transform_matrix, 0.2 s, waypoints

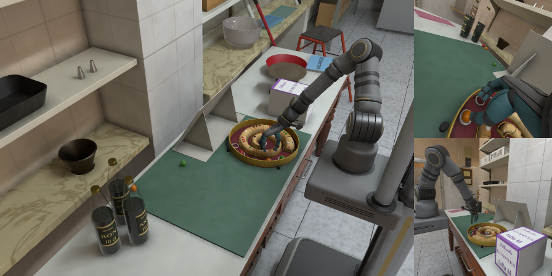R 383 -33 93, -12 21 -97, 87 50 0, 33, tips 13 17 105, 20 62 106, 6 62 105. Base. Camera 39 1113 1045, 39 -69 -61, -87 -49 0
matrix: -0.482 0.868 -0.121 0.383 0.841 0.497 0.213 -0.033 0.245 0.001 -0.970 0.093; gripper: 0.033; thumb: 0.013 0.017 0.105; index: 0.020 0.062 0.106; middle: 0.006 0.062 0.105
base: 0.000 0.000 0.000

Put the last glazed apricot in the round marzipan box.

matrix: -0.482 0.868 -0.122 0.384 0.841 0.497 0.215 -0.034 0.247 0.001 -0.969 0.098; thumb: 0.013 0.016 0.105; middle: 0.006 0.063 0.105
